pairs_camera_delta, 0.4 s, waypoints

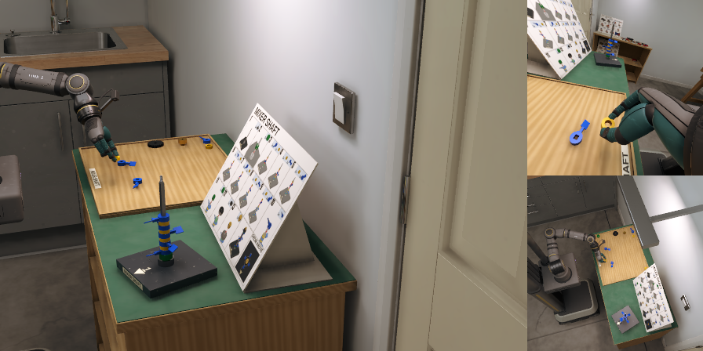R -395 -50 1880, 49 81 32, -2 38 -92, 10, tips 13 21 105, 13 50 106, 6 36 57. Base. Camera 760, 0 -93 -38

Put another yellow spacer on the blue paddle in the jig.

position x=+54 y=-12 z=-162 rotation rx=-0.2 ry=+4.8 rz=+1.6 grip=-10 thumb thumb_x=+1 thumb_y=+7 thumb_z=-1 index index_x=+1 index_y=-6 index_z=-2 middle middle_x=+0 middle_y=+0 middle_z=-1 | base forward=+0 left=+0 turn_left=+0.0
